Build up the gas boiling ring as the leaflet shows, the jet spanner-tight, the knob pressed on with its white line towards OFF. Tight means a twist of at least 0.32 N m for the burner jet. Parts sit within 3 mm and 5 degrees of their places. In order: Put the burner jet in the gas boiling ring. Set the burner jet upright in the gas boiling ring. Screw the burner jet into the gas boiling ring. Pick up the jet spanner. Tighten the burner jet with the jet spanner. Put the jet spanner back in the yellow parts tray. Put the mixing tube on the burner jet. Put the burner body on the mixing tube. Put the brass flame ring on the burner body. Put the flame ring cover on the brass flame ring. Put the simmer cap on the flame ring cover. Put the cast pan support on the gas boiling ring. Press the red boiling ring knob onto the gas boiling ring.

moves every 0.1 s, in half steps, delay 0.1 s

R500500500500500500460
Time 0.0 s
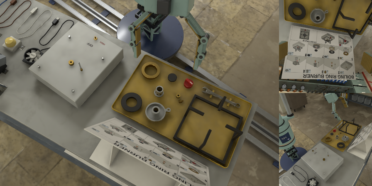C565 R523676357502589454592481467176e522518480

R504508501502500498460
R508520500504502499460
R515538497510516492460
R521552499520532484460
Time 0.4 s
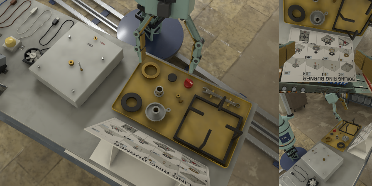C565 R524679357502590456591480465142e522519479

R523560499525546479460
R521556499527554480460
R521552499529560480460
R521552499530562484460
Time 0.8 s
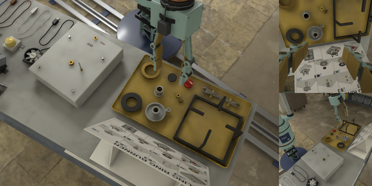C565 R529690357503596472570478432084e524526467

R522554501531562489460
R522554501530562493470
R519554498530564497500
R521556499529568500500
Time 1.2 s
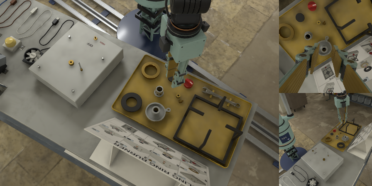C565 R533702357502600493529493405033e527536452

R523556499530568505500
R523556499528568511500
R521556499527566514500
R520556501526566520500
